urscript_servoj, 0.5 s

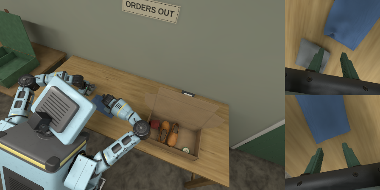R joints 137 38 -98 113 87 -80 0, 516 -135 100, 25 6 -97, 94 -26 22, 46. L joints 139 31 -102 97 90 -80 -19, 581 140 107, 24 2 -97, -97 -9 -24, 40. Torso joints 319. Base. Camera 37 -506 1071, 58 17 -79, 36 -93 6
servoj([2.3850, 0.6642, -1.7079, 1.9746, 1.5237, -1.3887, 0.0049]) # right
rq_move(148) # right
servoj([2.4213, 0.5445, -1.7748, 1.6939, 1.5666, -1.3958, -0.3341]) # left
rq_move(163) # left
set_torso([0.319])
set_base([0.000, 0.000, 0.0000])

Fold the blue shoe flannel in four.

servoj([2.3656, 0.6236, -1.7026, 1.8960, 1.5626, -1.4282, 0.3009]) # right
servoj([2.4216, 0.4938, -1.8070, 1.5722, 1.5837, -1.4359, -0.0783]) # left
